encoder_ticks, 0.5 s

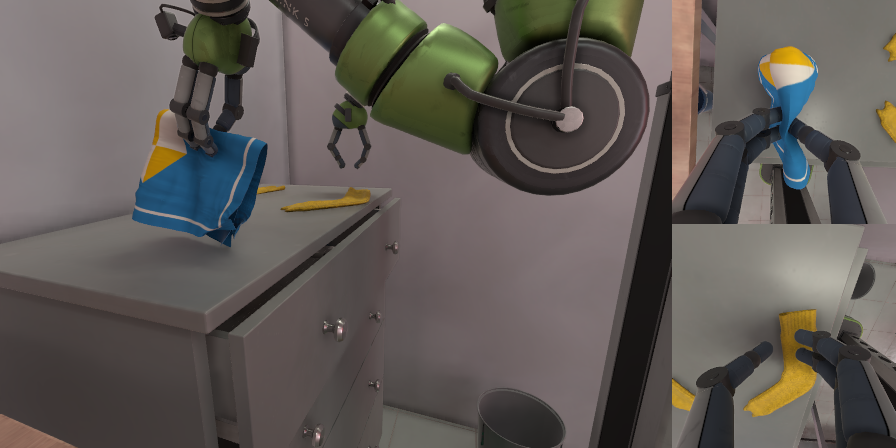R joints 14 2 120 22 -87 151, 499 -283 266, 0 0 -100, -94 -35 0, 24, tips 0 -21 145, 12 20 147, -12 20 147. L joints 15 -5 136 49 -108 100, 449 225 328, 36 -1 -93, 13 -99 6, 0, tips 0 10 144, 12 -5 146, -12 -4 146. Torso joints 741. Base. Camera 90 542 328, 47 -85 -24, -88 -48 -2
2208,2071,3413,2293,1056,3771,24,0,-21,145,12,20,147,-12,20,147,2223,1988,3595,2602,824,3191,0,0,10,144,12,-5,146,-12,-4,146,741,0,0,2048

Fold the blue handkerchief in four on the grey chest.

2208,2071,3413,2293,1056,3771,24,0,-20,145,12,19,147,-12,20,146,1995,2014,3502,2328,834,3307,0,0,4,142,12,1,144,-12,2,144,741,0,0,2048
